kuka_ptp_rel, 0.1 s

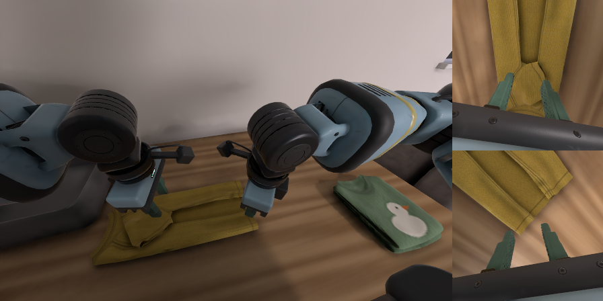R joints 139 40 -91 130 93 -90 36, 421 -139 850, 17 -1 -99, 79 -60 14, 43. L joints 136 28 -87 113 94 -91 -19, 472 69 867, 13 -4 -99, -96 25 -14, 43. Torso joints 254. Base. Head -16 38. Camera 242 -24 1166, 76 -21 -62, -27 -96 0

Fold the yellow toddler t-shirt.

R: PTP_REL {A1 -0.07, A2 -0.07, A3 0.12, A4 0.12, A5 0.10, A6 0.05, A7 2.90}
L: PTP_REL {A1 -0.41, A2 -1.01, A3 0.27, A4 -1.63, A5 0.31, A6 -0.18, A7 -4.05}
